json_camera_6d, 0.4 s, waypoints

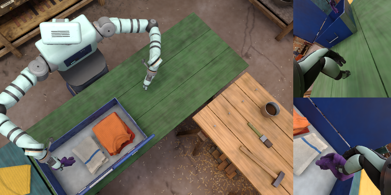R -470 358 1227, -5 27 96, 66 73 -17, 8, tips 14 30 104, 18 51 105, 3 51 105. L 0 -83 1497, -2 31 95, 36 -89 29, 24, tips 13 -21 104, 18 -58 106, 3 -58 105. Base. Camera 1470, 2 -31 -95
{"right": {"position": [-0.470, 0.358, 1.227], "rotation": [0.745, -0.629, 0.222, 0.665, 0.728, -0.170], "gripper": 0.008, "thumb": [0.014, 0.030, 0.104], "index": [0.018, 0.051, 0.105], "middle": [0.003, 0.051, 0.105]}, "left": {"position": [0.000, -0.083, 1.497], "rotation": [-0.934, -0.344, 0.094, 0.356, -0.887, 0.294], "gripper": 0.024, "thumb": [0.013, -0.021, 0.104], "index": [0.018, -0.058, 0.106], "middle": [0.003, -0.058, 0.105]}, "base": [0.000, 0.000, 0.000]}

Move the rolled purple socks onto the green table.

{"right": {"position": [-0.445, 0.326, 1.187], "rotation": [0.716, -0.658, 0.232, 0.697, 0.688, -0.200], "gripper": 0.000, "thumb": [0.014, 0.040, 0.100], "index": [0.017, 0.042, 0.102], "middle": [0.004, 0.047, 0.103]}, "left": {"position": [0.000, -0.083, 1.497], "rotation": [-0.934, -0.343, 0.094, 0.356, -0.887, 0.295], "gripper": 0.024, "thumb": [0.013, -0.021, 0.104], "index": [0.018, -0.058, 0.106], "middle": [0.003, -0.058, 0.105]}, "base": [0.000, 0.000, 0.000]}
